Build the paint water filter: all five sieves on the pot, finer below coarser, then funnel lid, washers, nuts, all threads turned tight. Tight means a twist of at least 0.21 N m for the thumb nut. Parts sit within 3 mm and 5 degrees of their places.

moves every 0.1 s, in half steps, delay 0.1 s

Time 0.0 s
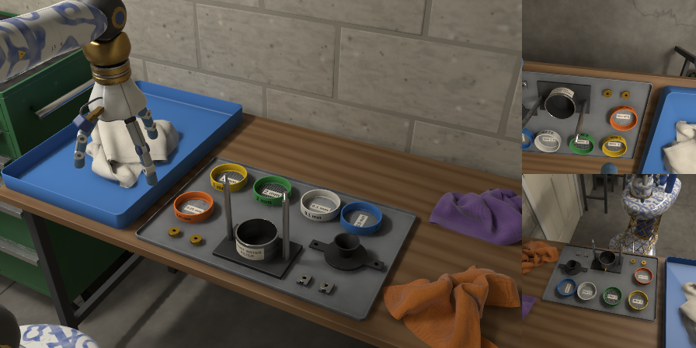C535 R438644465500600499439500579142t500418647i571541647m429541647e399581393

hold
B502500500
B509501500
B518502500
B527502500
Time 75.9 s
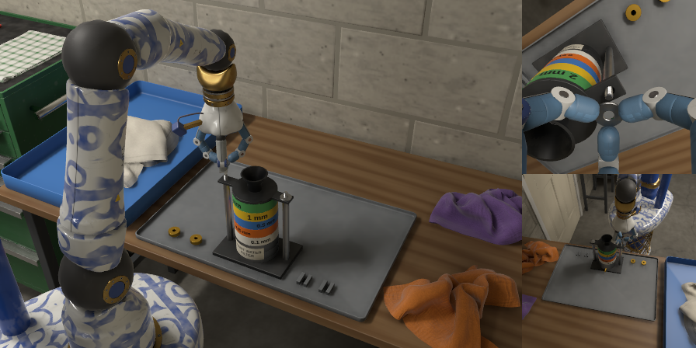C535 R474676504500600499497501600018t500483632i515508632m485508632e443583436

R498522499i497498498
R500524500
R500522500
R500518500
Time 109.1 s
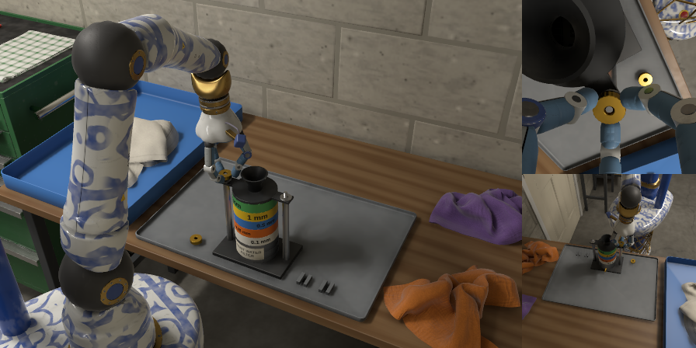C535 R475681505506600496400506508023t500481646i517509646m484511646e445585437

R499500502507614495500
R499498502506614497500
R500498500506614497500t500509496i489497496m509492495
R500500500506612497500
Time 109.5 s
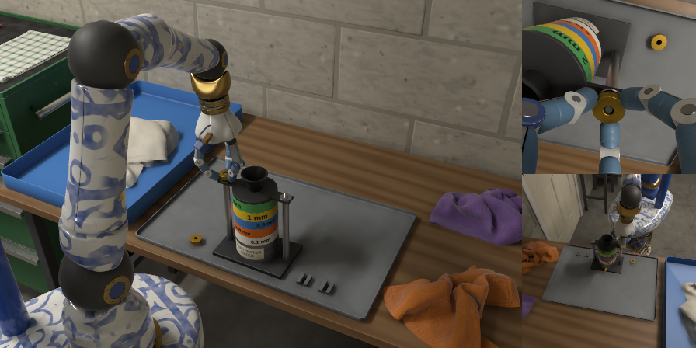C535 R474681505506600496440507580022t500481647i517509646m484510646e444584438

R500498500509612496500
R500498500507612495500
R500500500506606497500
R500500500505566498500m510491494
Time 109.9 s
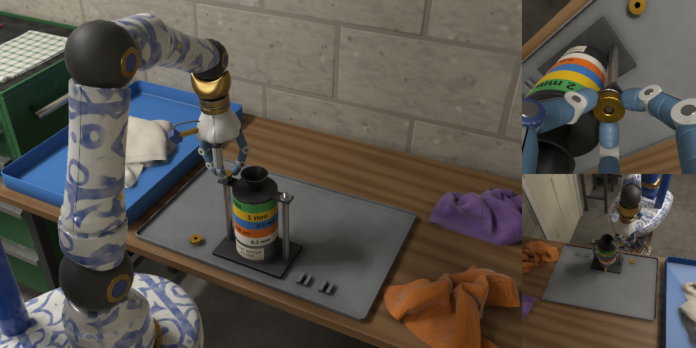C535 R474681504506600496518503598023t500481646i516510646m483510646e443584438

R500498500503524499500
Rt500507497i492498497m508492495
Rt500506498i494498498m507493496
Rt500505498i495499498m505495497
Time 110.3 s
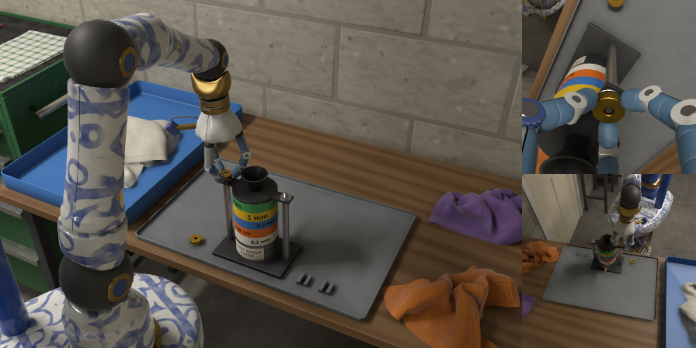C535 R474681505506600496546501589023t500481646i516510646m482509646e442584438

R500500500t500502499i498499499m502499499
R500500500500498500500t500500499i501500500m500501500
Rt500499500m499501500
R500500500500492500500t500498500i501501500m499501500
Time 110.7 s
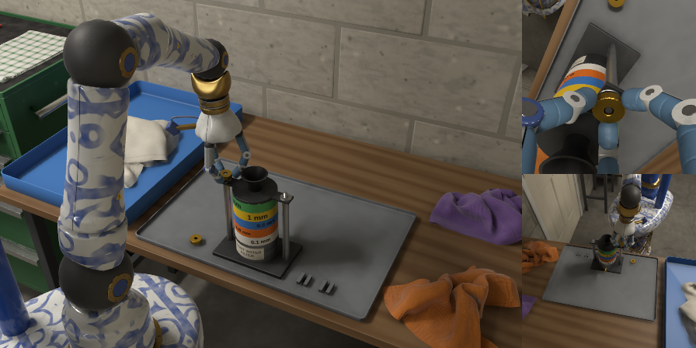C535 R474681504506600496545501589025t500480646i517511646m481510647e442584438

R500496500497456501500t500498500i502501500m498501500
R500492500495414502500t500497500i502501500
R500490500492392502500
R500490500492388502500i501500500m499501500
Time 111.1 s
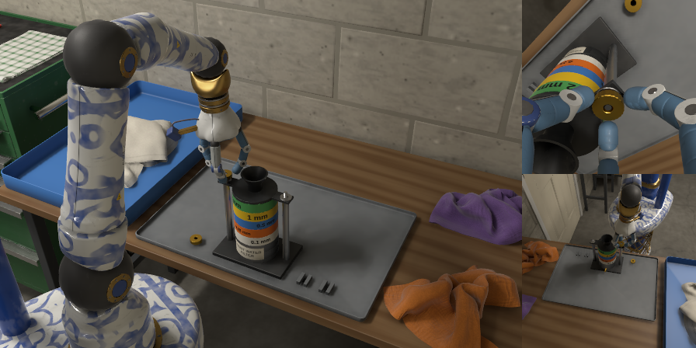C535 R474680505506600497505503600030t500477647i519512646m479511647e442584438

R500494500493386505500i502500500
R501498498493388505500
R501500498494388503500
R500500500494388503500
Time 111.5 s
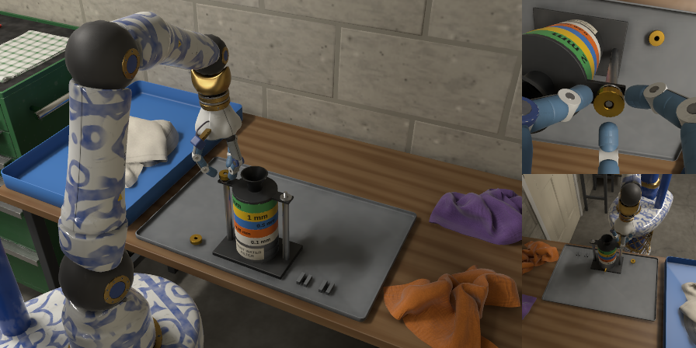C535 R474679505506600496429507570032t500476647i521512646m479512647e443584437

R500502500492388502500
R500506500492386502500
R500508500494386503500
R500508500494388503500t500503500i498499501m503499500
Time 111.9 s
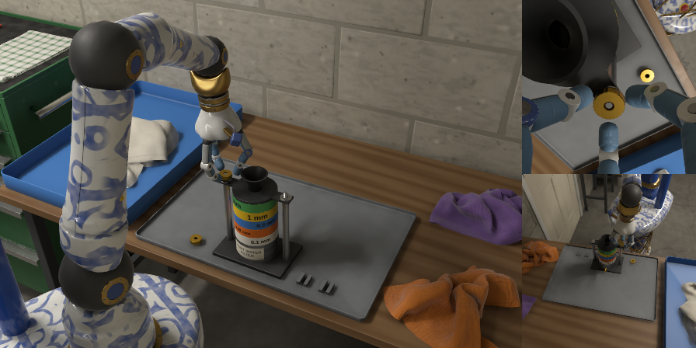C535 R474680505506600496400506495032t500476647i521512646m479512647e444584437

R500506500494388503500t500505500i497498501m505497500
R500504500494396503500t500505500i496498500m505497500
R501500498496434503500t500505500i495497500m505497500
R500500500497484501500t500499500i497498500m501500500
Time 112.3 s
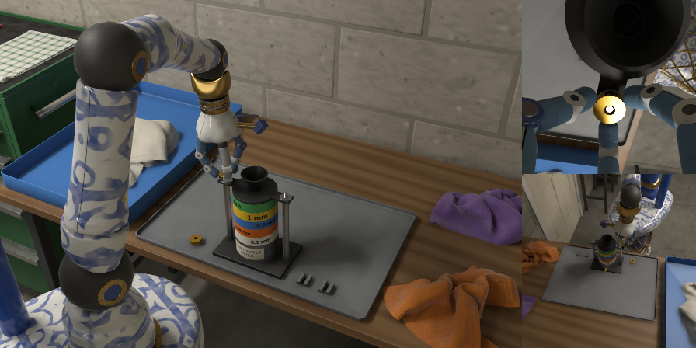C535 R474681505506600496432502427025t500480647i519511647m482510647e446585437

R500500500503542499500t500504498i496497498m506498497
R500500500506588497500t500507496i492495495m510495494
R500500500506608497500t500509496i489495494m511493494
R500500500506614497500t500509496i488495494m511493494
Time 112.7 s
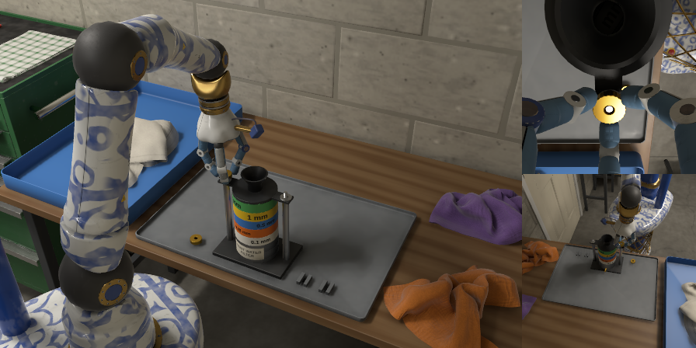C535 R474681505506600496409504458023t500480646i518509647m484510646e446585437

R500498500506612497500
R500498500507612495500i489495495
R500498500507612495500
R500498500506614497500
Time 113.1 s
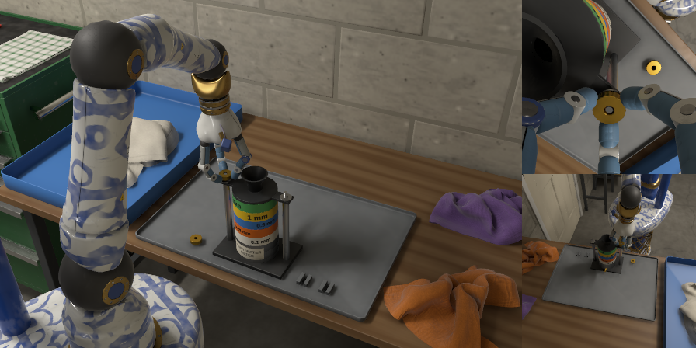C535 R475682505506600496408507538023t500481646i517509646m483509646e445585438

R500498500506614497500
R500498500507612495500
R498498499507612495500
R500498500509614496500m510492495
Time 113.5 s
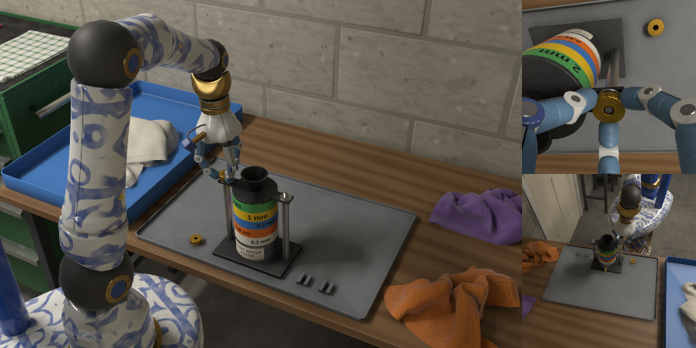C535 R475682505506600496467506594022t500481646i517509646m483509646e443584438

R500498500508612498500
R500498500506606497500t500507497i492497497m508494496
R500498500504566497500t500502499i498499499m504498498
R500498500501518498500t500499500i501500500m500501500
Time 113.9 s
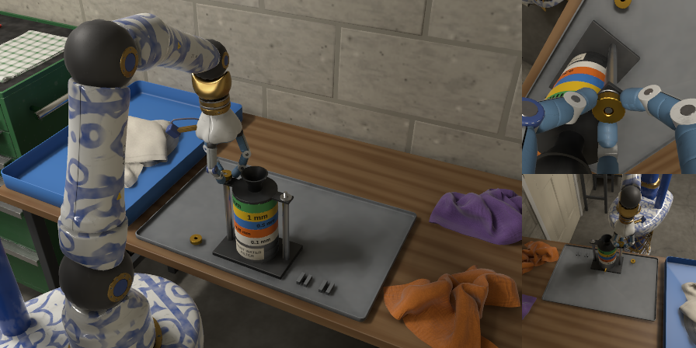C535 R474682505506600496542501591023t500481646i516510646m482509647e442584439

R500496500497458501500t500499500i502500500m500501500
R500492500495414502500t500498500i502501500m499501500
R500490500494392503500t500498500i502501500m498502499
R500490500493388505500t500498500i502501500
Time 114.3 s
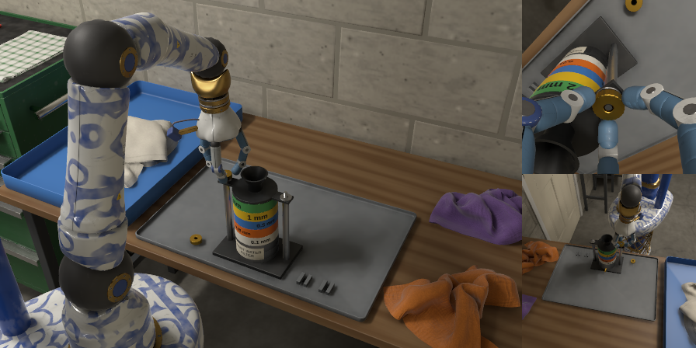C535 R474680505507600496505503600027t500478647i519511646m481510647e442584438

R500494500493388505500m498502500
R500498500494386503500t500499500
R498500499494388503500t500499500i501501500m499501500
R501500498492388502500
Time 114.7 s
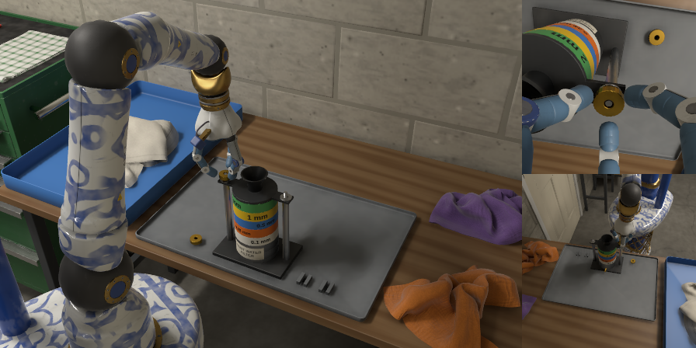C535 R474679505506600497429507570031t500476647i520511646m479512647e443584437

R501502498492388502500
R500504500494386503500
R500508500493386505500
R500508500494388503500t500503500i498499500m502499500
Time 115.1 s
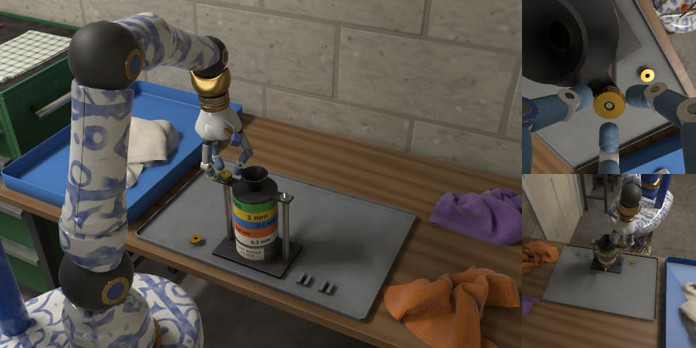C535 R474680505506600496400506495033t500476647i521512646m479512647e444584437

R500506500494388503500t500505500i496498500m504498500
R500504500494394503500t500505500
R500502500496434503500t500505500i496498500m504498500
R500500500500484500500t500499500i501500500m504497500
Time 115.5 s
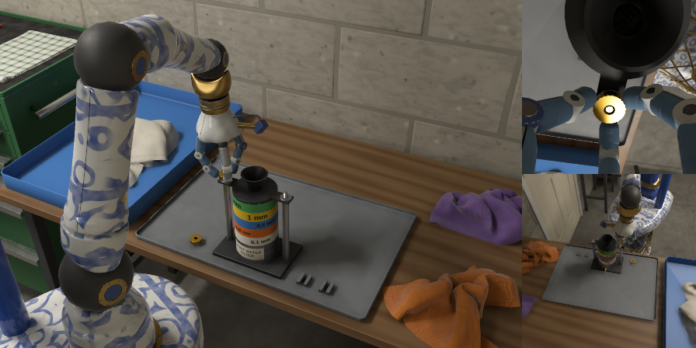C535 R475681505506600496432501427026t500480647i518511646m482511647e446585437

R498500499503542499500t500502499i498498499m503498499
R500500500504586497500t500506497i493495496m507497496
R502500501506608497500t500510496i490494495m509495495
R500500500507614495500t500510496i489494495m509494495
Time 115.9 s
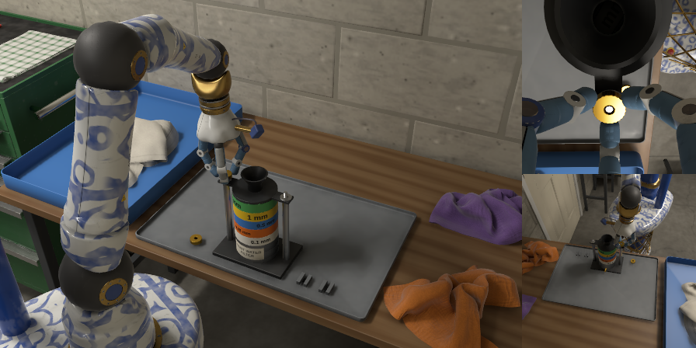C535 R474682505506600496410504458023t500481646i518510646m484510646e446585437

R500498500507612495500
R500498500506612497500
R500498500506612497500
R498498499506614497500
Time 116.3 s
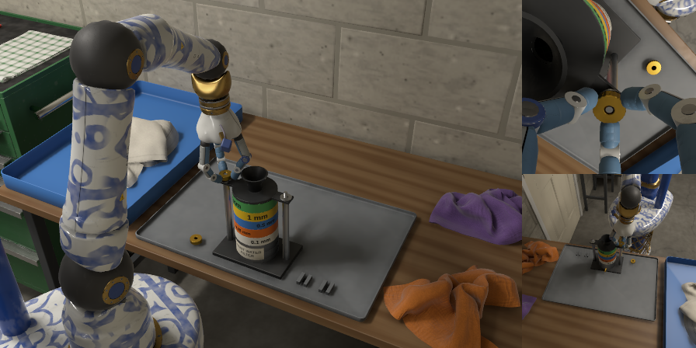C535 R475682505506600496408507538022t500481646i517510646m484510646e444585438

R498498499507616495500
R500498500507614495500
R500498500509614496500
R500498500509614496500
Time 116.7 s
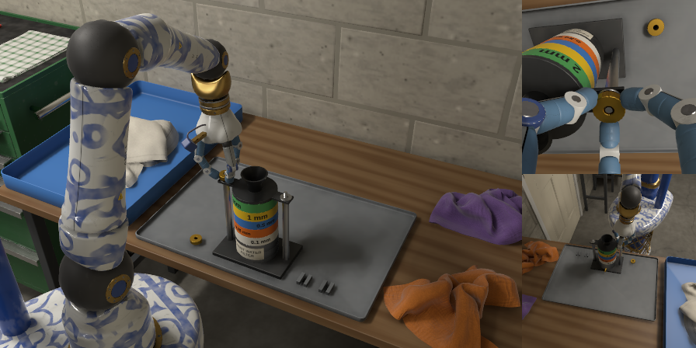C535 R475682505506600496466506594022t500481647i517509646m484510646e443584438

R500498500506614497500i491495496m508493495
R500500500506606497500
R499500502504568497500
R500498500503526499500
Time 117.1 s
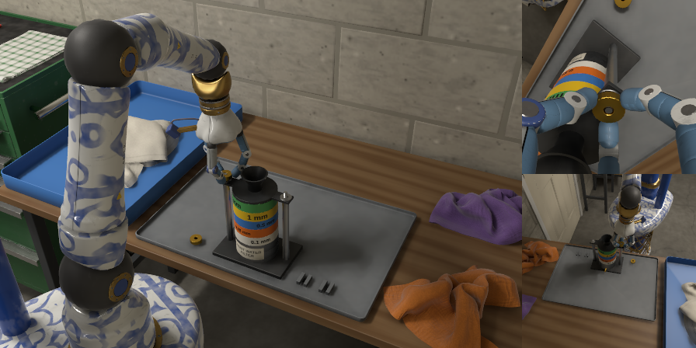C535 R475682504506600496542501591022t500481646i517510646m483509646e442584439

hold
hold
R500500500500498500500t500504498i496497498m505497497
R500500500500496500500t500499500i500499500m501500500
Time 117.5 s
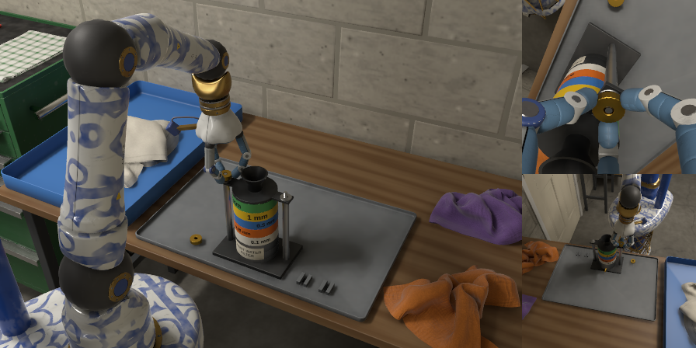C535 R475682505506600496546500589022t500481647i516510646m483509646e442584439

Ri501500500m499500500
R500498500498494499500t500499500i501501500m499501500
R500496500497460501500t500498500i502501500m498501500
R500494500495422502500t500497500i502501500m498501500
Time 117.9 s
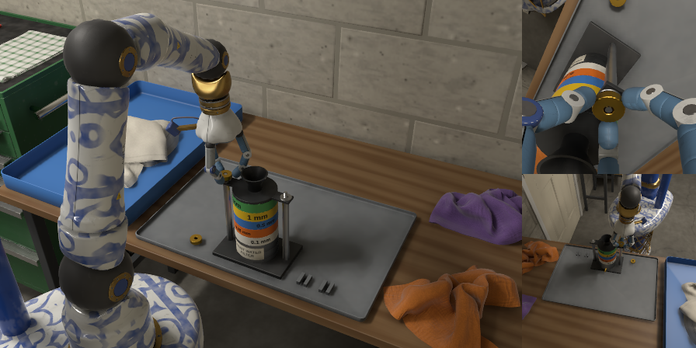C535 R475681505506600496541501591026t500479647i518511646m481510647e442584439

R500490500494402503500
R498490499494398503500m499501500
R500494500494398503500m499501500
R500498500494396503500i501500501
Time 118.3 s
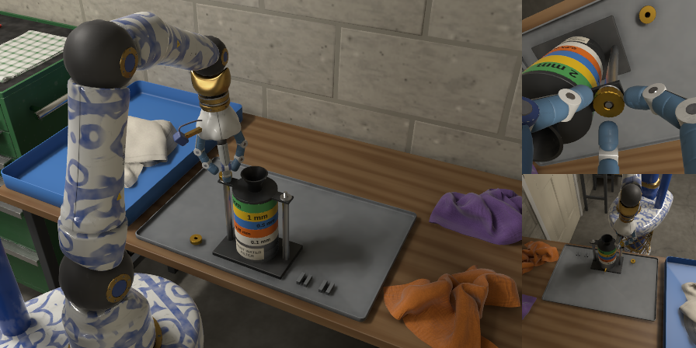C535 R474680505506600496471505596030t500476647i519512646m480511647e443584438

R501500498494396503500
R501500498494396503500t500503500i499499501m503499500
R500506500494398503500t500505500i496497500m505498500
R500514500494404503500t500505500i495497500
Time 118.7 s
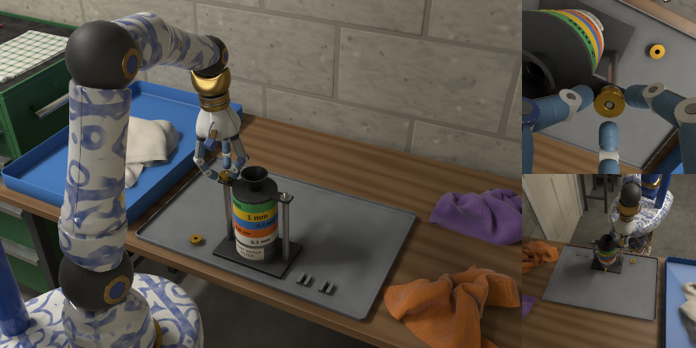C535 R475680505506600497413507549029t500478647i520511647m480511647e443584437

R500512500495438502500t500505500i495497500m505497500
R500504500500484500500t500502499i497498499m502499499
R500500500504538497500t500505497i494496496m507496496
R500500500505580498500t500509496i489494494m511494495
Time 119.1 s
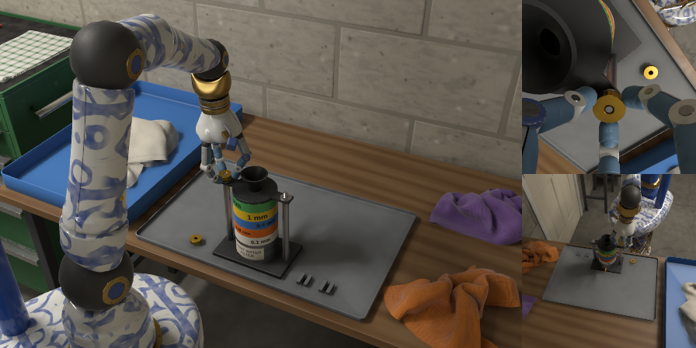C535 R475681505506600496402507520025t500480647i518510648m482510647e445584438

R500500500506600497500t500510496i488494494m512493494
R500500500506604497500
R500500500506604497500m510492494
R500500500506602497500
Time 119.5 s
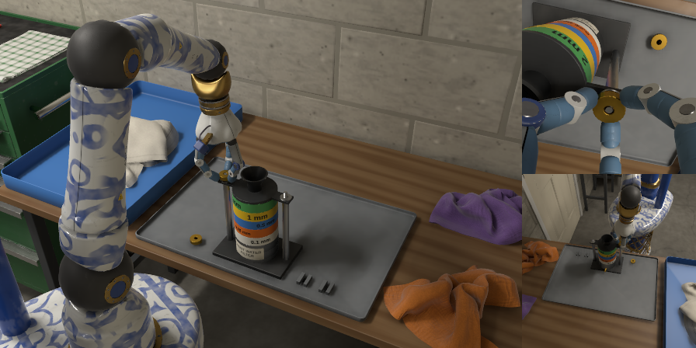C535 R475682505506600496440507580023t500481647i518509646m484511646e444584438

R500500500506602497500
R500500500506606497500
R499500502506604497500i487497495m509491495
R500500500506596497500
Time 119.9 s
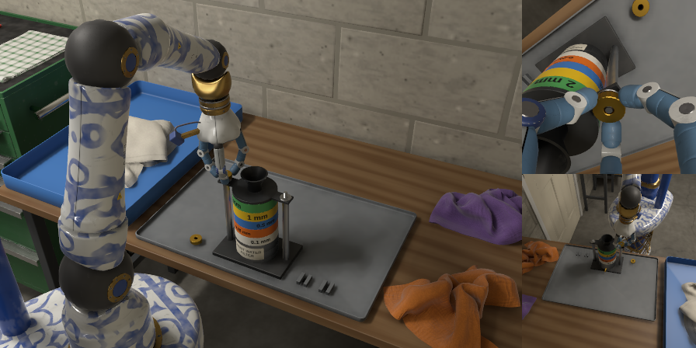C535 R475682505506600496511503599022t500481647i518507646m485512646e443584439

R500498500504562497500i487500495m507489495
Rt500508497i488501496m506488495
Rt500509496i486501495m507487494
Ri486502495
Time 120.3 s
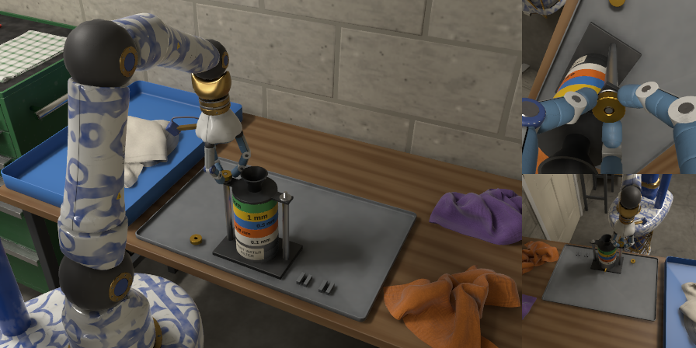C535 R475682505506600496546501589022t500481647i518506646m485512646e442584439

Rt500507497i489501496m507492496
Rt500502499i497500499m502497499
R500500500500498500500t500499500i501499500m500501500
R500500500500500500500t500499500i501500500m499501500
R500500500500494500500t500498500i501501500m498501500
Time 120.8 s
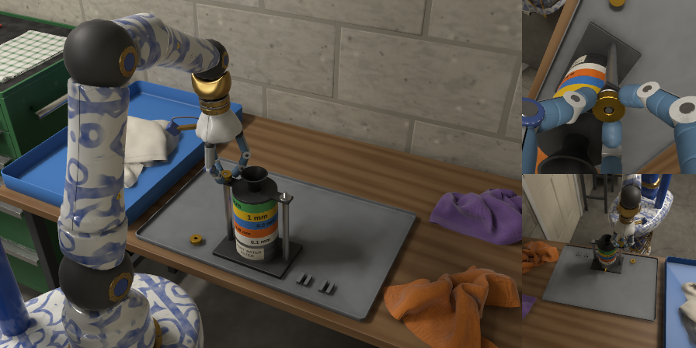C535 R475682505506600496545501589024t500480647i519507646m484512647e442584439

R500498500499458502500t500498500i502502500m497501500
R500496500496416503500t500497500i503502500m497501500
R500492500494396503500i502502500
R500490500492392502500i501503500m498499500
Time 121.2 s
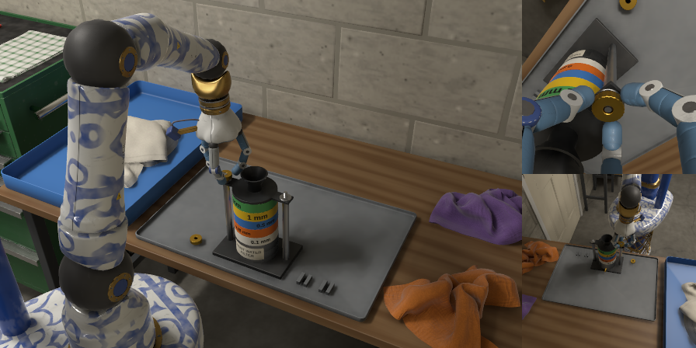C535 R475681505506600497515502599030t500477647i521508646m482514647e442584438

R500494500492390502500i500503500m498499500
R498498499493390505500m498499500
R501500498493390505500m499499500
R501500498494388503500t500504500i497500500m502497500
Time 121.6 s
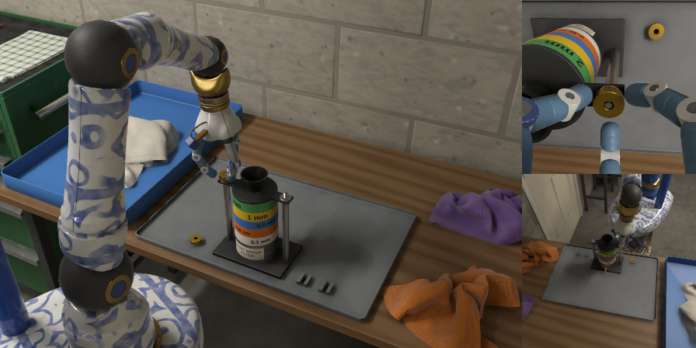C535 R474680505506600496439507579033t500476647i522511646m480513647e443584438

R500508500494388503500t500506500i496498500m504497500
R500514500494398503500t500506500i496498500m505497500
R500510500495436502500t500506500i496498500m505497500
Rt500502499i499500500m501499499
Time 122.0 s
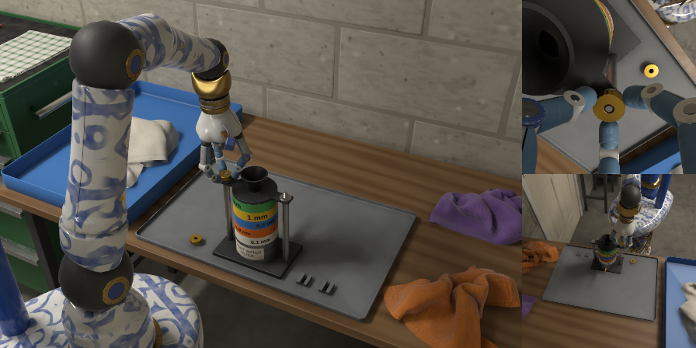C535 R475682505506600496401506511026t500480647i519510647m482510647e445585438

Rt500507497i493496497m508496496
R500502500502504501500t500512494i487492493m515493492
R500502500503520499500t500516492i483489490m519491490
R498500499503536499500
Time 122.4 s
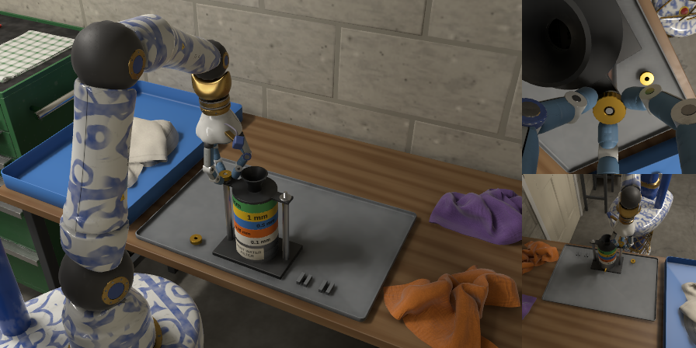C535 R475682505506600496400506502023t500481647i517510646m483509646e445585438

R498500499503546499500
R500498500504548497500i483492491
R498498499504550497500i482493491m516489491
R498500499503550499500m514487491
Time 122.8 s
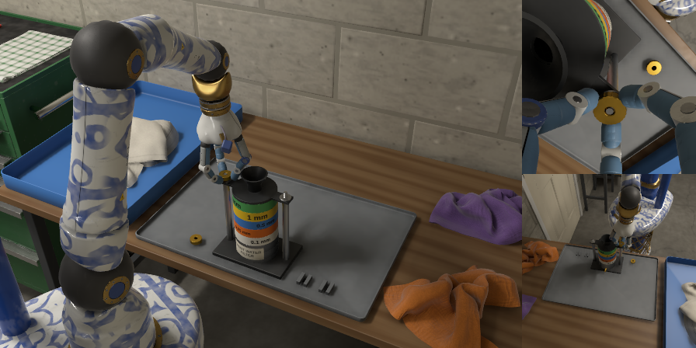C535 R475682505506600497406507532022t500482646i519507646m486512646e444584438

R498498499503550499500i481496491m513485491
R498498499503550499500i479498491m511484491
R498500499503550499500
R497498501503552499500i478500491m510481491
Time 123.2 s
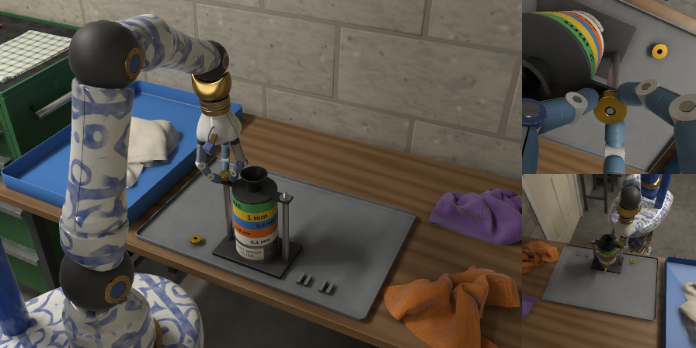C535 R475682505506600496423507563022t500482646i519505645m488514646e444584438

R499498502504552497500i480502492m510479491
R502498501504550497500i481504493m510478490
R502498501504550497500
R502498501503548499500i481505493m509476490
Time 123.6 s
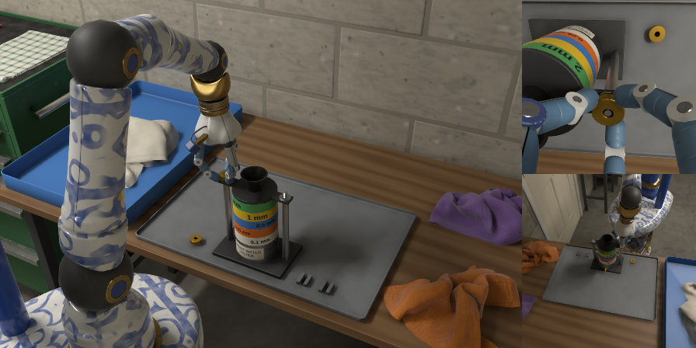C535 R474682504506600496451506587021t500482646i517504645m487515646e443584438

R502498501503532499500
Rt501515493i481507493
hold
hold
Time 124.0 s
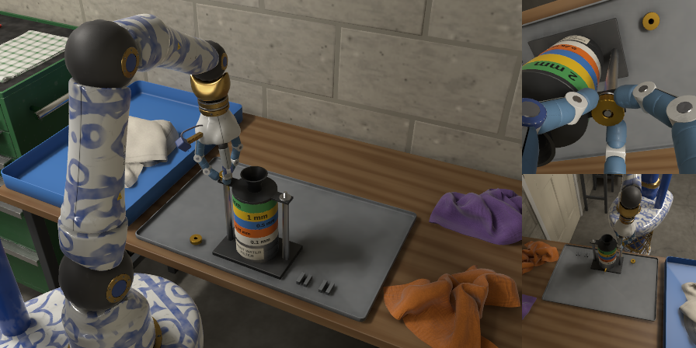C535 R474682504506600496471505596021t500481647i516505645m487515646e443584438

R504500500500502500500t501516493i485498494
R504500500500512500500
R503498499501524498500i486496494
R503500499503530499500
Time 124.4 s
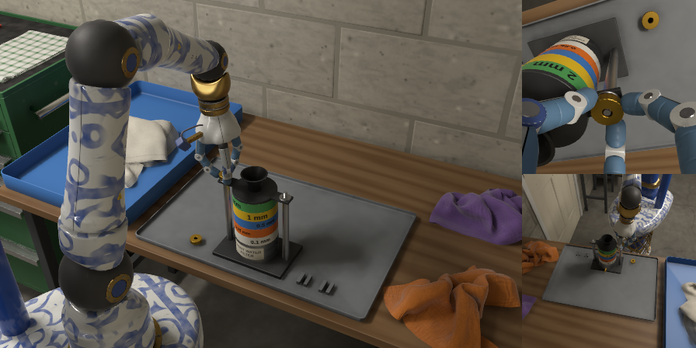C535 R474682505506600496474505596021t500480647i512513645m488514646e443584439

R501500498503528499500t501516492i491491494
R498500499500518500500i489489493m511482490
R498500499500508500500
Ri487487492m514494493
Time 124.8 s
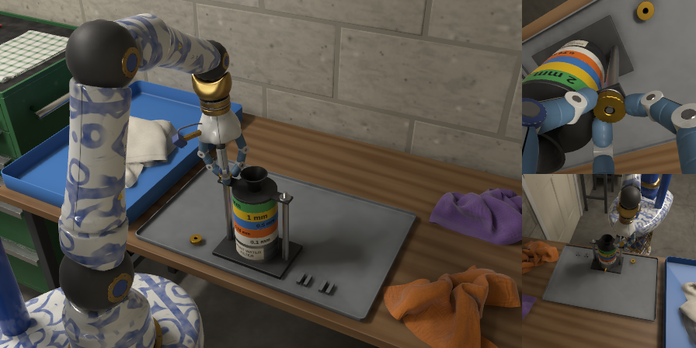C535 R475682505506600496491504600022t500481647i513515646m482502645e443584439

hold
Rt500512495i490490494m511496495
R498500499500498500500t500504498i497497498m504498498
R498500499500496500500t500499500i500501500m499499500
